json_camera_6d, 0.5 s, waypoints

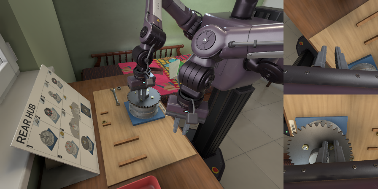R -3 21 664, -3 79 61, -92 23 -33, 13. L 128 117 480, -2 79 62, -96 -20 22, 19. Base. Camera 552, 2 -79 -61
{"right": {"position": [-0.003, 0.021, 0.664], "rotation": [0.398, 0.572, -0.717, -0.917, 0.226, -0.329], "gripper": 0.013}, "left": {"position": [0.128, 0.117, 0.480], "rotation": [-0.294, 0.583, -0.757, -0.956, -0.198, 0.218], "gripper": 0.019}, "base": [0.000, 0.000, 0.000]}

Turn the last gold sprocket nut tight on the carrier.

{"right": {"position": [-0.009, 0.021, 0.665], "rotation": [-0.615, 0.469, -0.634, -0.788, -0.390, 0.476], "gripper": 0.007}, "left": {"position": [0.128, 0.117, 0.480], "rotation": [-0.294, 0.583, -0.758, -0.956, -0.198, 0.218], "gripper": 0.019}, "base": [0.000, 0.000, 0.000]}
